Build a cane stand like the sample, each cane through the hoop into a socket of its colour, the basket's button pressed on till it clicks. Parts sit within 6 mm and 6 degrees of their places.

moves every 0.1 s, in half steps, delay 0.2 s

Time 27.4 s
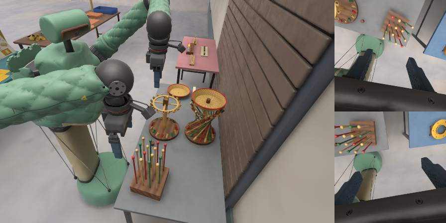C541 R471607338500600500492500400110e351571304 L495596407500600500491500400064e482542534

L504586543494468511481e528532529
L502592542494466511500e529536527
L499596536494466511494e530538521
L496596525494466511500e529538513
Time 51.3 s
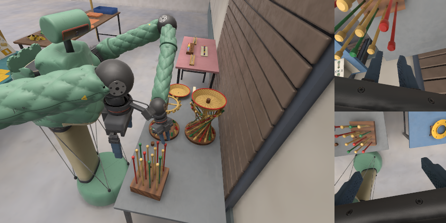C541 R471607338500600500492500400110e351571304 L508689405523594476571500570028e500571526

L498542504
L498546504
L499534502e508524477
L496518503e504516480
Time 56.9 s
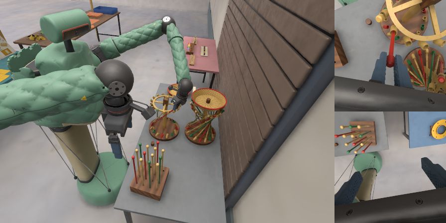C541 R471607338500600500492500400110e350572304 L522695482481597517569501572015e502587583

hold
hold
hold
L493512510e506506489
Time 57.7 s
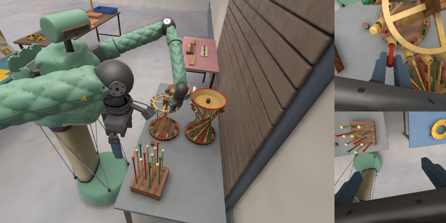C541 R471607338500600500492500400110e350572304 L518703486481597517569501572015e503590585

hold
hold
L498494499
L507476488
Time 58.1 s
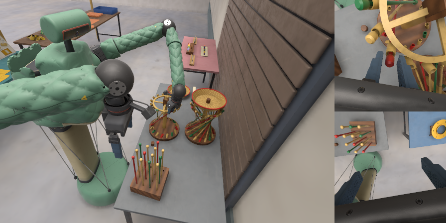C541 R471607338500600500492500400110e350572304 L516707488481597517569501572028e503591587

L513458471498498499500
L504458446495494493500
L489466424493492487500e512482445
L480470407491490484500e513478430
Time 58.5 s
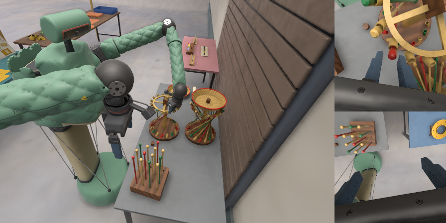C541 R471607338500600500492500400110e350572304 L518703485481597517569501573028e503590585

L477470396489488483500e512476420
L476470394489486483500
L476472394489486483500
L479474396487486482500
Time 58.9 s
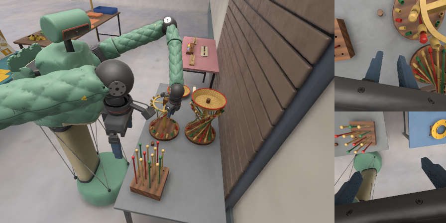C541 R471607338500600500492500400110e350572304 L515697465491599509563499578028e504584572

L479474396487488482500e501478405
L481474396489488483500e497476401
L482472390487486482500
L484474391487486482500
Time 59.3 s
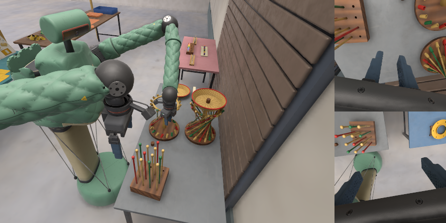C541 R471607338500600500492500400110e351571304 L510691442503600501555497584028e504578554

L486476395490488481500
L488476396490488481500e484484391
L490478397487488482500e480488394
L490490406489488483500e480498398
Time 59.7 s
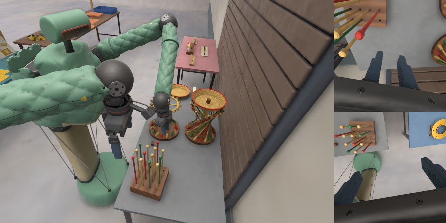C541 R471607338500600500492500400110e351571304 L507687418517598494546497589028e501572533

L490506422491490486500e485512410
L494518449494494490500e494520431
L496526478496498495500e501524455
L499518497e505522478
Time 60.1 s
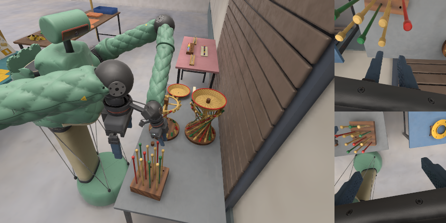C541 R471607338500600500492500400110e351571304 L505685398529595489538499593028e496569514

L498506504498500499500
hold
L496496503
hold
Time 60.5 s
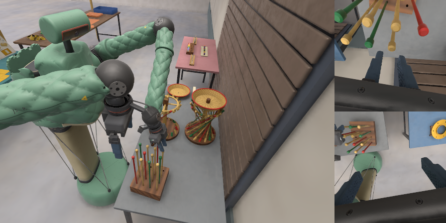C541 R471607338500600500492500400110e351570305 L505689394531594488536500593028e496570509

hold
L499520502
L499540502
L498544504
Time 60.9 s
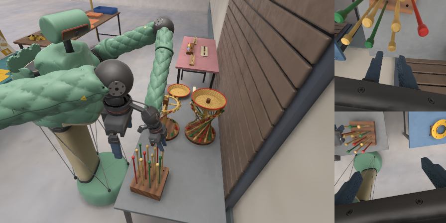C541 R471607338500600500492500400110e351571304 L504689394531594488537500593028e496570509

L498532504
L496516503
hold
hold
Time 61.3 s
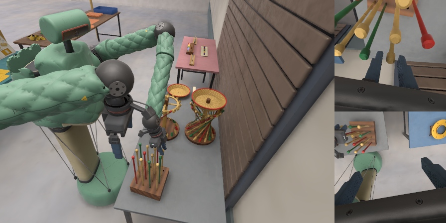C541 R471607338500600500492500400110e351571304 L505698394531594488536500593028e498575506

L496498503500498500480
hold
L499498502
hold
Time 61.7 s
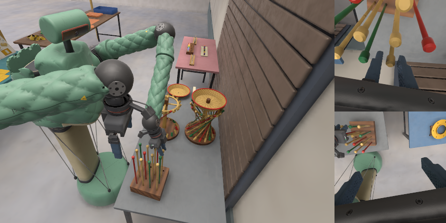C541 R471607338500600500492500400110e351571304 L504699394531594488536500593028e498575506

L499492502
L498468504
L496438503
L496412503e489468517
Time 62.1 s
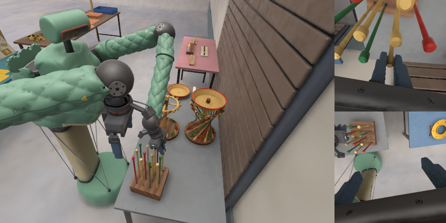C541 R471607338500600500492500400110e351571304 L505699394531594488536500593014e498576506

L500398504e486462522
L509394514501500503500e493468535
L521394525502500505500e498476546
L541408542502500508500
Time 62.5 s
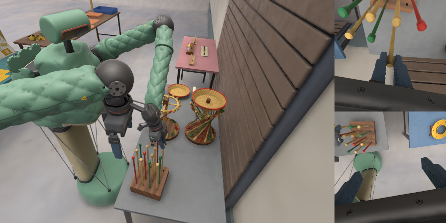C541 R471607338500600500492500400110e351571304 L505682394531594488536500593014e495567511

L555426557505500512500
L562438566506500515500
L564442571506498515500
L564446571506498515500
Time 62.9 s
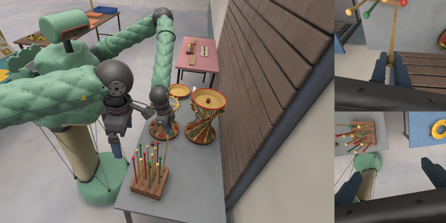C541 R471607338500600500492500400110e351571304 L511664400527596490536500593014e495562526

L565446574506500515500
L563450573506500515500
L566452576506498515500
L566458576508498515500
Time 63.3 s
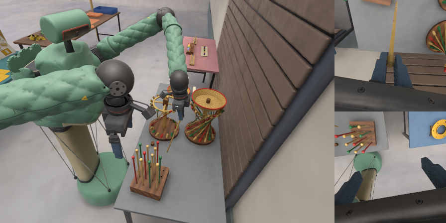C541 R471607338500600500492500400110e351571304 L528651417514599495536500593014e498565542

L565460578508500515500e510520524
L566460579506500515500e509518521
L565460581506498515500e508520518
L564464583506498515500e511524513
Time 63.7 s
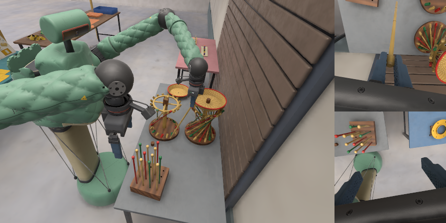C541 R471607338500600500492500400110e350571304 L543642433502600500535499594014e500568552

L564468583508500515500e513526505
L567468586508500515500e513526500
L563472584506498515500e514526496
L563472582507498513500e513524489
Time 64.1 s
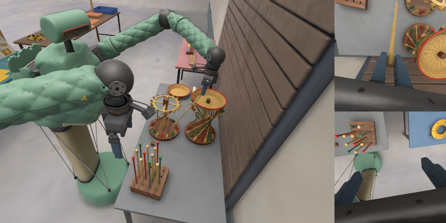C541 R471607338500600500492500400110e350571304 L558635450491599504534499594014e501571559

L557476579507500513500e514524483
L540492565505500512500
L522510553504500509500
L503524536
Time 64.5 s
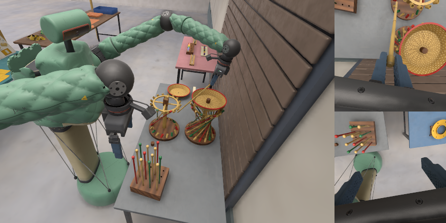C541 R471607338500600500492500400110e350572304 L572630467480597509534499594014e502574562

L491528520
L489518508
L494504503
hold
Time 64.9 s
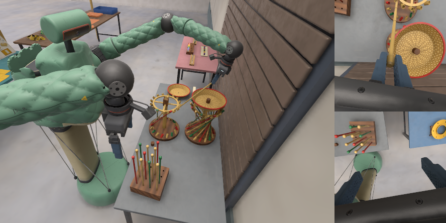C541 R471607338500600500492500400110e350572304 L575634475476596511534498594014e503577565

hold
L489508503500498500500
L479518505
L474526511
